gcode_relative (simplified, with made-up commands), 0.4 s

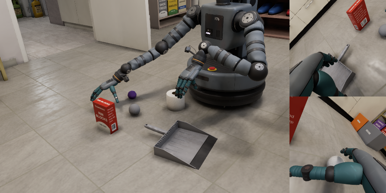R 641 -330 56, 21 -6 -97, 93 -29 22, 96, tips 103 -2 85, 23 124 115, 4 129 120, -15 125 114, -32 112 97. L 396 101 191, 0 0 -100, -100 0 0, 96, tips 15 12 123, 21 -106 124, 4 -106 125, -13 -107 122, -28 -104 102. Camera 1170 962 762, -47 -76 -45, -83 56 -8

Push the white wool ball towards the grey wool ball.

T1 G91 G1 X-6.2 Y2.1 Z-9.2
